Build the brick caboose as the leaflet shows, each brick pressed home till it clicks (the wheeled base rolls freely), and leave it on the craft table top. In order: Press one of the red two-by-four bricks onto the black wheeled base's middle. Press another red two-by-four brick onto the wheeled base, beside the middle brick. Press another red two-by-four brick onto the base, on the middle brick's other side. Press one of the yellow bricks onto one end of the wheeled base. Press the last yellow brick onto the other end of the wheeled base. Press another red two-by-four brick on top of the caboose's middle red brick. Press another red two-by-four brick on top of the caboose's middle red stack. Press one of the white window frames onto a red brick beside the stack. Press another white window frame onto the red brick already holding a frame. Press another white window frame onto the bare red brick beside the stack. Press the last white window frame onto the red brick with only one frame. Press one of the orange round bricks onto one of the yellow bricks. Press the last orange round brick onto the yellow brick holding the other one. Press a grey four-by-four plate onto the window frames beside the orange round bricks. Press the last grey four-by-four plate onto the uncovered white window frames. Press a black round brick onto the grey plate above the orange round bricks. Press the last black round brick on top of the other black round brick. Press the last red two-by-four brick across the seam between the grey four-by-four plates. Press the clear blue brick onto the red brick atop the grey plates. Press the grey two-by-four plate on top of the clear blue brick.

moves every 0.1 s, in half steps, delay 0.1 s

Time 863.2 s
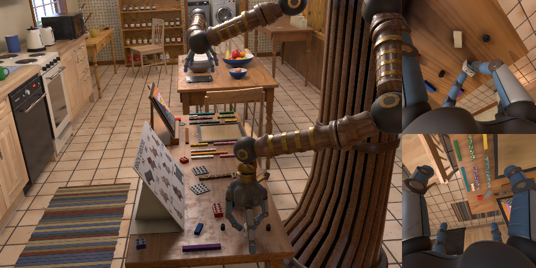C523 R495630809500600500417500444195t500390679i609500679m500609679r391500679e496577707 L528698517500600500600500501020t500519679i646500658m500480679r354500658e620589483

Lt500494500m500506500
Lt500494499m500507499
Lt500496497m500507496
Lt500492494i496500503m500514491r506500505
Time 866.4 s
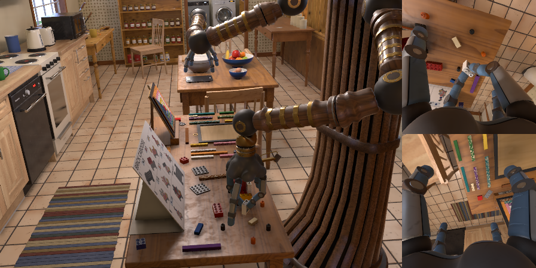C523 R495630809500600500417500444195t500390679i609500679m500609679r391500679e496577707 L528676521500600500584500446010t500515679i621500675m500485678r384500677e616571475

L501490519500536500500
L501492519500536500500e477482502
L501494519500536500500e477482502
L499494520500536500500e477482502
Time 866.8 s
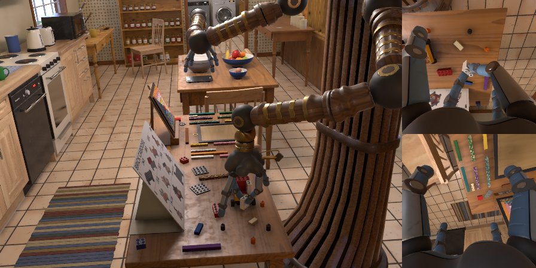C523 R495630809500600500417500444195t500390679i609500679m500609679r391500679e496577706 L528675525500600500566500425010t500515679i621500675m500485678r384500677e612568475

L499494520500536500500
L501494519500536500500
L502496520501536502500
L501498522501536502500
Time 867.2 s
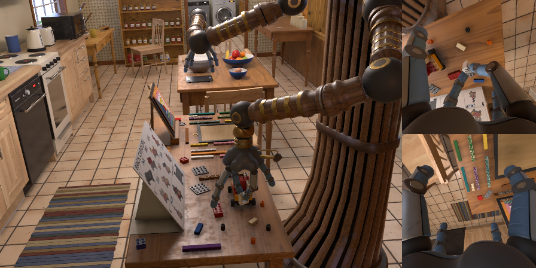C523 R495630809500600500417500444195t500390679i609500679m500609679r391500679e496577706 L527674530500600500542500409010t500515679i621500675m500485678r384500677e608565476

L499496520500534500500
L499496520500534500500
L501496522500536500500e473484507
L501496522500536500500e473482507
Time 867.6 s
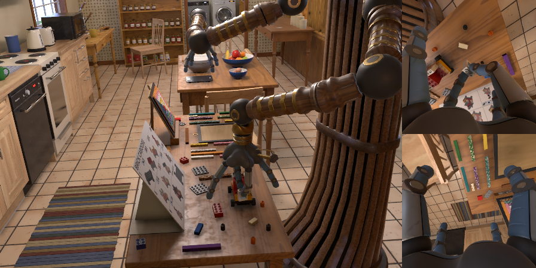C523 R495630809500600500417500444195t500390679i609500679m500609679r391500679e496577706 L527673534500600500516500401010t500515679i621500675m500485678r384500677e603562477

L502496520500536500500
L502496520502536499500t500486491m500517490
L499496520502536499500
L499496520501536502500
